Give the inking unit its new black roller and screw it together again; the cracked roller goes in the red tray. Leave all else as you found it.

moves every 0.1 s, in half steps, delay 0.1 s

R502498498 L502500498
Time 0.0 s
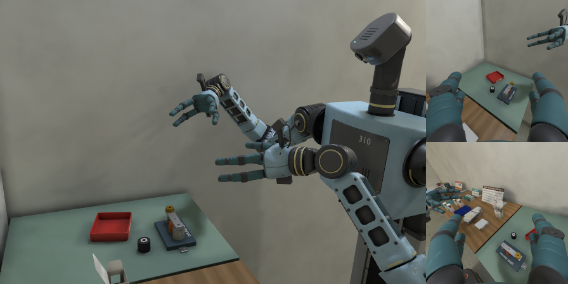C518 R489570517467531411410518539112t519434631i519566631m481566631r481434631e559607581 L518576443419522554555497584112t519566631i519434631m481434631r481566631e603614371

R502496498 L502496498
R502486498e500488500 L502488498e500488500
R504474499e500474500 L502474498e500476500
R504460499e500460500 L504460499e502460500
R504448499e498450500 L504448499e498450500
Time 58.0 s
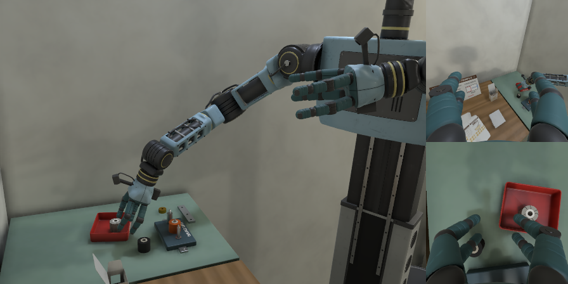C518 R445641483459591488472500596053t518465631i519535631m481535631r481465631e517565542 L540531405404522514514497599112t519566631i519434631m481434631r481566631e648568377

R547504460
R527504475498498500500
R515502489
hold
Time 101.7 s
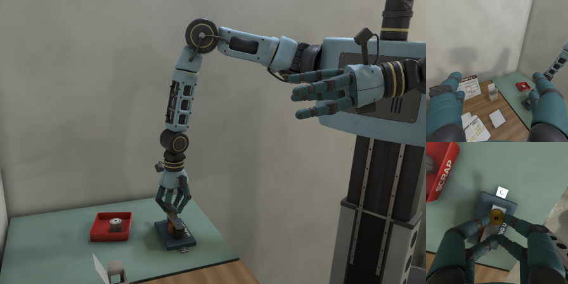C518 R476640504500600500573500568018t519482630i519517631m481505627r481495627e495511512 L540531405404522514514497599112t519566631i519434631m481434631r481566631e647569377

Rt500518493i500469483m500481489r500519489
Rt500514495i500476489m500485492r500515492
R504498501500494502500t500505498i500491497m500495497r500505497
R504498501500484502500t500499500i500501500m500501500r500499500
R507496505500464500500t500497500i500503500m500503500r500497500
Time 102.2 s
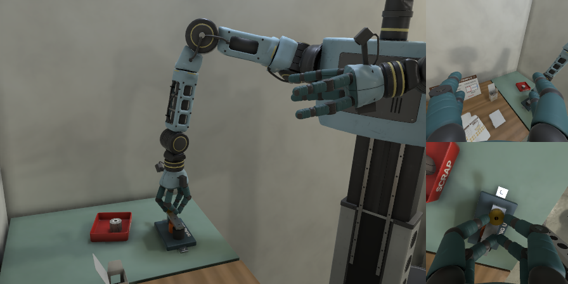C518 R476640504500600500572500569020t519481630i519517631m481506627r481494627e495511512 L540531405404522514514497599112t519566631i519434631m481434631r481566631e647569377

R509494508500442500500t500496500i500504500m500504500r500496500
R509494514500408500500
R508494520500380500500t500499500m500507501r500493501
R507496524500362500500i500502500m500510502r500490502
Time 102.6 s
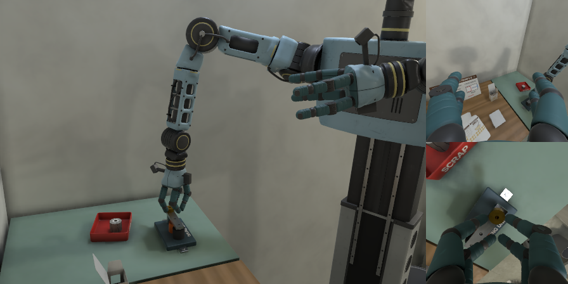C518 R477639506500600500540500592027t519478630i519521631m481510627r481490627e496510514 L540531405404522514514497599112t519566631i519434631m481434631r481566631e647569377

R504496523500356500500t499500501m500510503r500490503e507508558
R498498522500354500500m500509503r500491503e509514565
R492498521500354500500e513518568
R488498518500354502500m500504501e515524568
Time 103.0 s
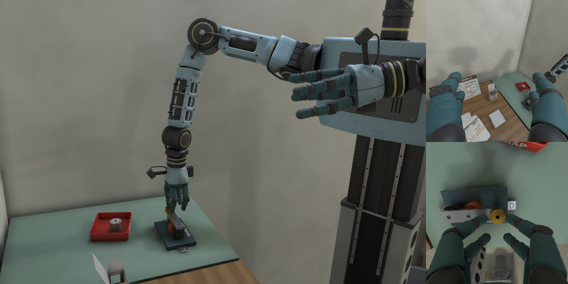C518 R477639510500600500456500590029t519477631i519523631m481520630r481480630e497511525 L540531405404522514514497599112t519566631i519434631m481434631r481566631e647569377

R485498515500354502500e516526562
R482498511500354502500r500499500e516528554
R480498506500354500500r500499500e515528546
R480498500500354500500e513530537
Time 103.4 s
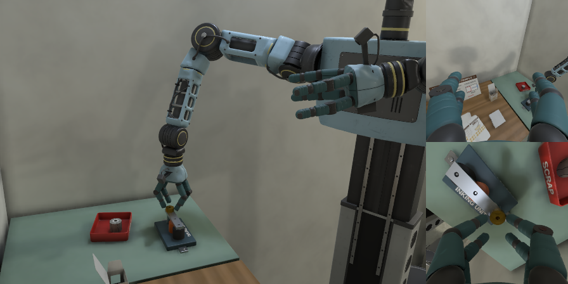C518 R474639512500600500403500523029t518477631i519523631m481523631r481478631e500515536 L540531405404522514514497599112t519566631i519434631m481434631r481566631e647569377

R478498496500354500500e511528529
R482498490500354502500e505530517
R484498487500354502500e502520509
R487498483500354502500
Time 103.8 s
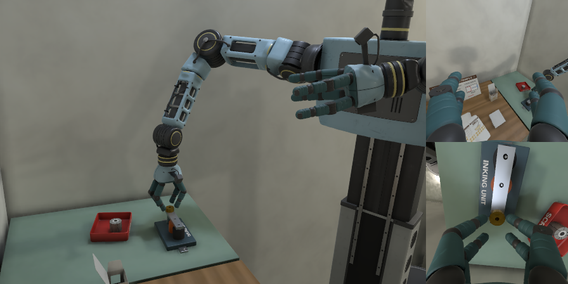C518 R470639511500600500420500439029t518477631i519523631m481523631r481477631e502520541 L540531405404522514514497599112t519566631i519434631m481434631r481566631e647569377

R491498482502354500500
R496498479500354500500
R502498478500354500500
R507496477500354502500
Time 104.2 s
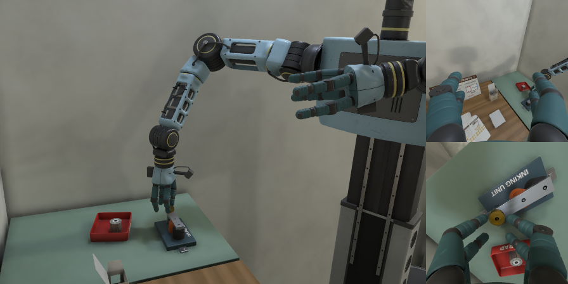C518 R468639508500600500496500400029t518477631i519523631m481523631r481477631e502523541 L540531405404522514514497599112t519566631i519434631m481434631r481566631e647569377

R513496478500354502500
R516496481500354502500
R521498486500354500500
R525498489500354500500
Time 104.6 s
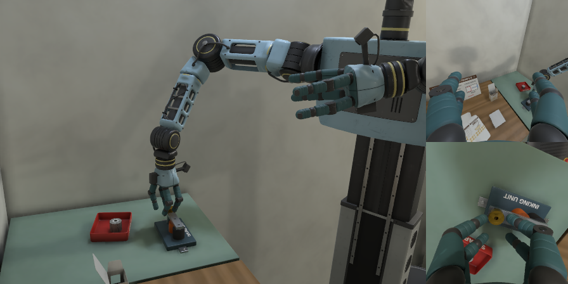C518 R470639504500600500575500433029t518477631i519523631m481523631r481477631e501524541 L540531405404522514514497599112t519566631i519434631m481434631r481566631e647569377

R524498493500358500500
R521498496500378500500
R518498502500406500500e502494500
R512498502500444502500e500496500
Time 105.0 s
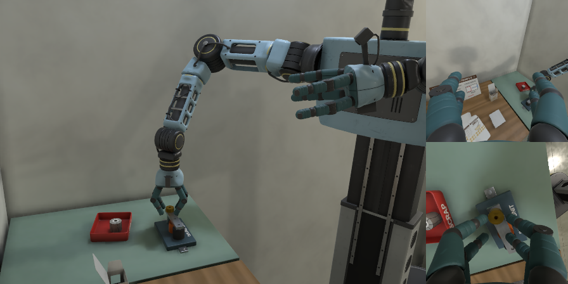C518 R473639503500600500600500508029t518477631i519523631m481523631r481477631e502524542 L540531405404522514514497599112t519566631i519434631m481434631r481566631e647569377

R508498502500474502500e500498500
R504498501500492500500
hold
hold
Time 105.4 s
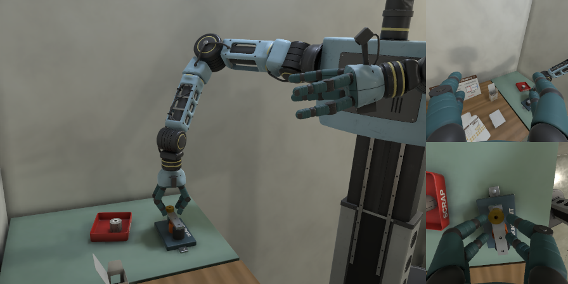C518 R474639503500600500597500526029t518477631i519523631m481523631r481477631e502524542 L540531405404522514514497599112t519566631i519434631m481434631r481566631e647569377

hold
R502500500t500505500i500494500m500495500r500506500
R502502498500502500500t500502499i500496499m500496499r500504499
R502502498500504500500t500512496i500482494m500482494r500518494
R504502501500504500500t500499500i500496500m500496500r500505500
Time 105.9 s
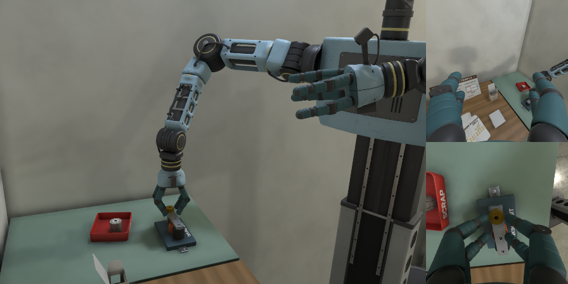C518 R474639503500600500597500525023t518480631i519520631m481520631r481480631e501523541 L540531405404522514514497599112t519566631i519434631m481434631r481566631e647569377

R502500500500508502500t500498501i500502501m500498501
R502498500500514502500m500501503r500499503
R498498500500532500500t500505499i500493498m500496499r500505499
R494498499500556500500t500517494i500475489m500478489r500522489
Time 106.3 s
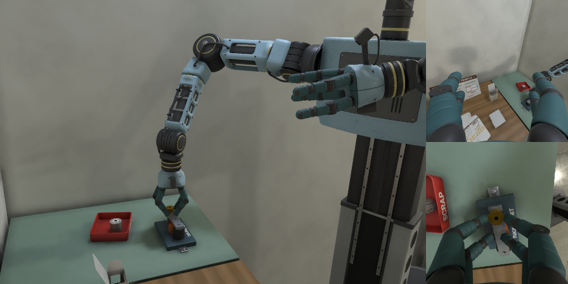C518 R474640503500600500598500521024t518479631i519519631m481514630r481486631e501523541 L540531405404522514514497599112t519566631i519434631m481434631r481566631e647569377

R488498500500586500500t500526487i500462477m500466477r500534476
R485498503500612500500t500527486i500461474m500468477r500532476
R482496509500628500500t500527486i500461474r500529478
R485496511500634500500m500471479r500528479
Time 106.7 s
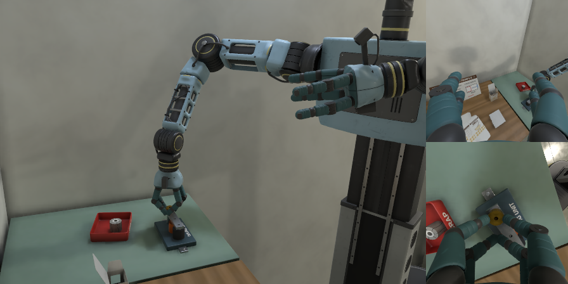C518 R472640503500600500597500476017t518482630i519516630m481505627r481496627e501523539 L540531405404522514514497599112t519566631i519434631m481434631r481566631e647569377

R487496516500636500500
R490496518500636500500
R496496522500638500500
R500496522500638500500e500496500
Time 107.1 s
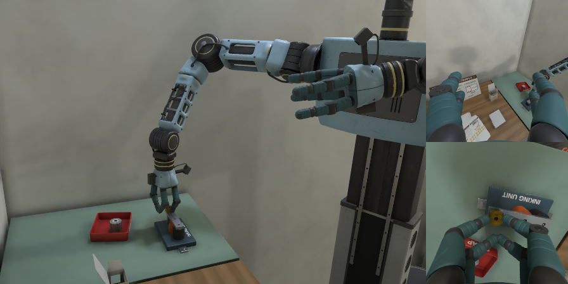C518 R469640505500600500549500413017t518482630i519516630m481505627r481496627e501524539 L540531405404522514514497599112t519566631i519434631m481434631r481566631e647569377

R506496524500636500500e500490498
R510496522500636500500e500492500
R514496521500636500500e502492502
R519496518500636498500e500486498
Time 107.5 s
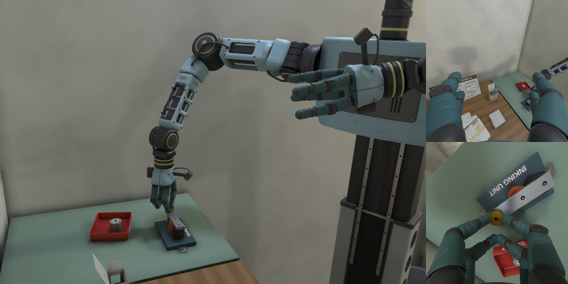C518 R468640509500600499469499405017t518482630i519516630m481505627r481496627e501522540 L540531405404523514514497599112t519566631i519434631m481434631r481566631e647569377

R524498515500636498500e498482491
R524498511500632498500
R523496507502612500500
R520496502500588500500
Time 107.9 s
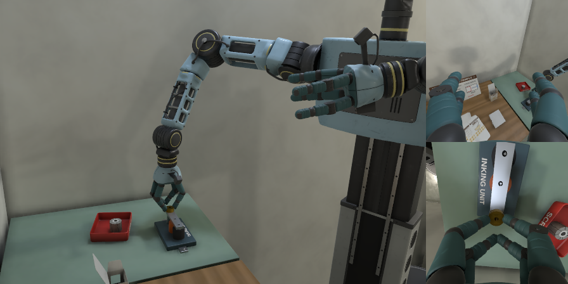C518 R470640512500600499409500457017t518483630i519516630m481505627r481496627e501520540 L540531405404522514514497599112t519566631i519434631m481434631r481566631e647569377

R518496500500570500500
R516496499500564498500
R517496497500562498500e492488478
R517496497500562500500
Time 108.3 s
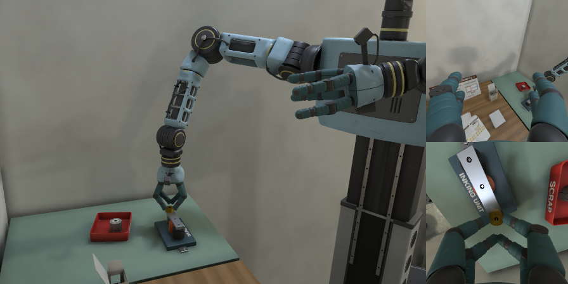C518 R473640513499600500400499505017t518483630i519516630m481505627r481496627e500517537 L540531405404522514514497599112t519566631i519434631m481434631r481566631e647569377

R515496495500560500500
R515496495500562500500
R516496493500562500500
R516498493498562500500t502526487i499460473
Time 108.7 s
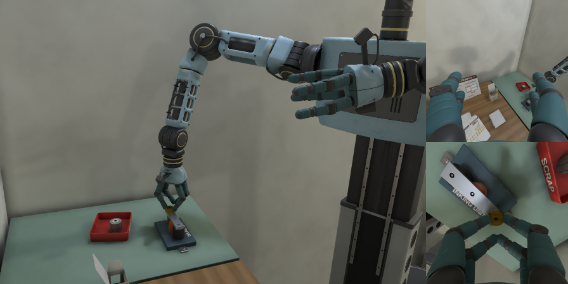C518 R474640512500600500409499542017t517483630i519516630m481505627r481496627e499515533 L540531405404522514514497599112t519566631i519434631m481434631r481566631e647569377

R514498491498562500500
R514496491498562500500e493492472
R512496490500562500500e493490466
R511496488500562500500e493494466
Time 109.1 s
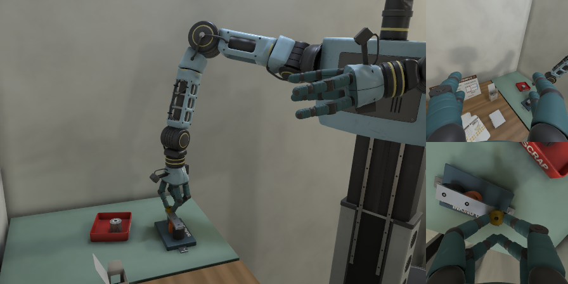C518 R476640511500600500431500572017t519483630i519516630m481505627r481496627e498513529 L540531405404522514514497599112t519566631i519434631m481434631r481566631e647569377

R511496488500562500500e494494468
R509496487498562500500e496494471
R507496487498562500500
R507496487498562500500
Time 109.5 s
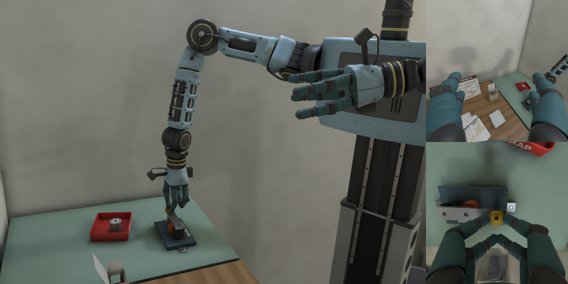C518 R477640510500600500462500593017t519483630i519516630m481505627r481496627e497512523 L540531405404522514514497599112t519566631i519434631m481434631r481566631e647569377

R507496487500562500500
R504498501500498500500
hold
hold
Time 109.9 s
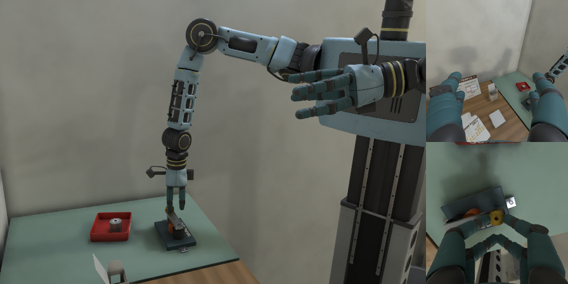C518 R477640508500600500490500599018t518483630i519516631m481505627r481496627e496511519 L540531405404522514514497599112t519566631i519434631m481434631r481566631e647569377

hold
hold
hold
Re500504508
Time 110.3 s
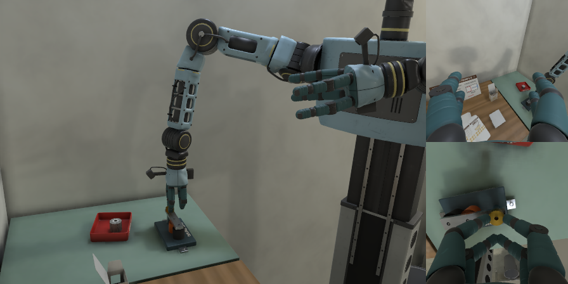C518 R477640509500600500478500598017t519483630i519516631m481505627r481496627e496511521 L540531405404522514514497599112t519566631i519434631m481434631r481566631e647569377

Re504508531
Re508512551
Rt499525488i500459472e514524572
Re520532584
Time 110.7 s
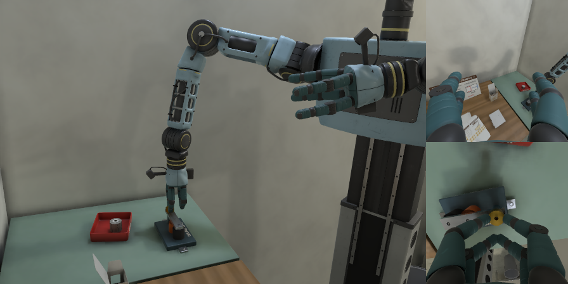C518 R477640509500600500479500598017t519483630i519516631m481505627r481496627e497512525 L540531405404522514514497599112t519566631i519434631m481434631r481566631e647569377

Re528542593
Re533552590
Re540560587
R502498500e539560571
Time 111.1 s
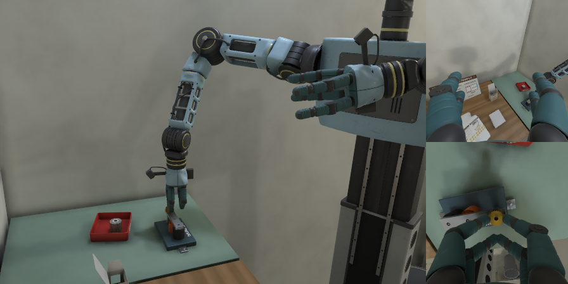C518 R477640509500600500479500598017t518482630i519516630m481505627r481496627e501519540 L540531405404522514514497599112t519566631i519434631m481434631r481566631e647569377

Re532550555
Re524536535
R504498499
Re510514512 Le500498498
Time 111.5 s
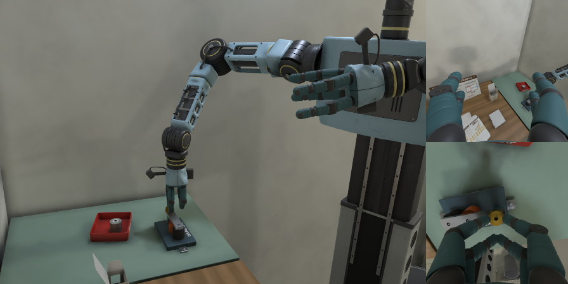C518 R477640509500600500479500598017t518482630i519516630m481505627r481496627e507527550 L540531405404522514514497599112t519566631i519434631m481434631r481566631e647568377

hold
hold
hold
Re500502500
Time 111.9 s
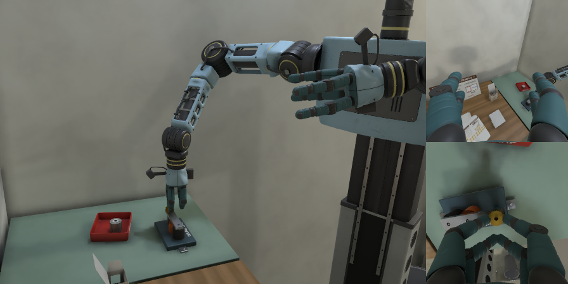C518 R477640509500600500479500598017t518482630i519516630m481505627r481496627e508529551 L540531405404522514514497599112t519566631i519434631m481434631r481566631e648568377

Re500502500
Re500502500
Re502502502
Rt501521491i500466479m500476484r500524484e502502502
R504496499t500508497i500486494m500490495r500510495e507510507 Le500500498
Rt500499500i500501500m500501500r500499500e505506505
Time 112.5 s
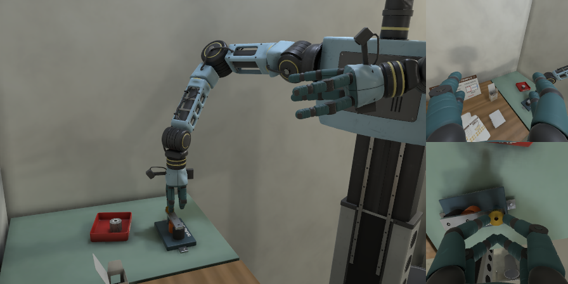C518 R477640509500600500479500598017t518482630i519516631m481505627r481496627e508529551 L540531405404522514514497599112t519566631i519434631m481434631r481566631e648568377

R502494498t500497500i500503500m500503500r500497500
R502492500t500495500i500504500m500504500r500496500
R506482501502498502500t500483501i500515500m500521503r500479503e507494507 Le498500500
R508470502501494504500t500486501i500517500m500523503r500476503
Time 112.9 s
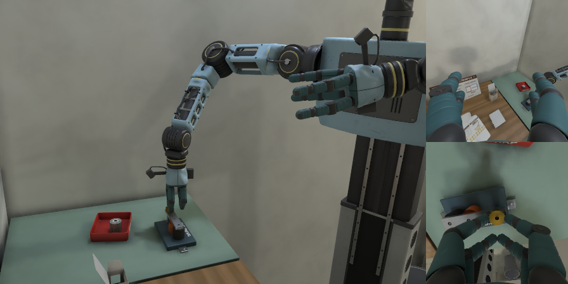C518 R477639509500600500479500598024t518479630i519520631m481508627r481492627e509529552 L540531405404522514514497599112t519566631i519434631m481434631r481566631e647568376

R516448501502482513500t500491501i500512500m500521503r500478503
R527432505504468519500m500513501r500487501
R535422509507456528500
R537418507508450530500r500497500e540432533
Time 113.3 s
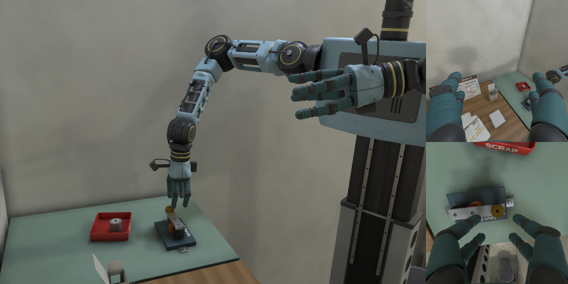C518 R479632509494600501470497595051t518466631i519534631m481530631r481470631e511523555 L540531405404522514514497599112t519566631i519434631m481434631r481566631e647568376

R535420507506450532500t500499500r500498500
R534424505506452530500
R526438503504464521500
R518452502504476513500
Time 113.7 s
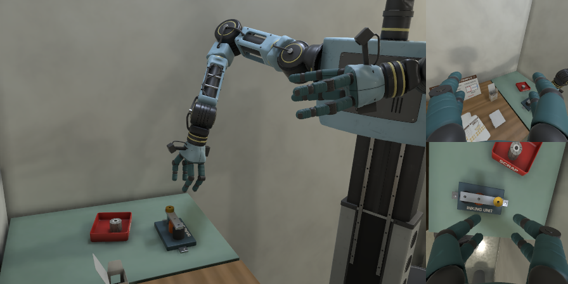C518 R485618511475597500445485582052t518466631i519534631m481533631r481467631e519511561 L540531405404522514514497599112t519566631i519434631m481434631r481566631e647568376

R510472502
R504486503502496502500
hold
hold
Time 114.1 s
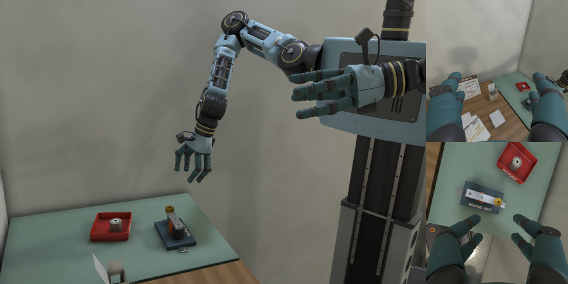C518 R487612511469595499438481576052t518466631i519534631m481533631r481467631e523506562 L540531405404522514514497599112t519566631i519434631m481434631r481566631e647568376

hold
hold
hold
hold
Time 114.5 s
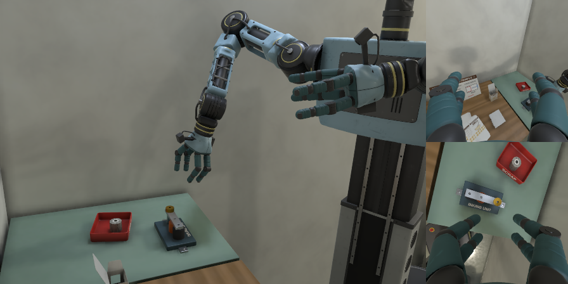C518 R486612511469595499438480576052t518466631i519534631m481533631r481467631e523505562 L540531405404522514514497599112t519566631i519434631m481434631r481566631e647568376

hold
hold
hold
hold
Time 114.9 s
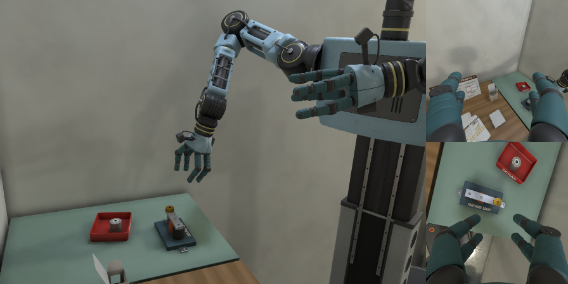C518 R486612511469595499438480576052t518466631i519534631m481533631r481467631e523505562 L540531405404522514514497599112t519566631i519434631m481434631r481566631e647568376

done
